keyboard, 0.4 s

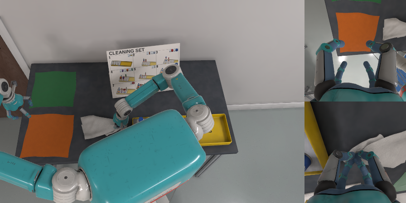R -82 1326 575, -13 99 -2, -77 -9 63, 0, tips 0 -9 120, 5 0 118, 0 4 117, -7 0 119. L -522 1119 544, 14 99 1, 64 -10 77, 69, tips 0 42 123, 41 0 123, 0 -41 123, -41 0 123. Base. Camera 2167, 7 87 48, 100 -8 0

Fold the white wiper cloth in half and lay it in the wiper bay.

L> d18 f9 s2 q1 l1 thumb 0 -1 0
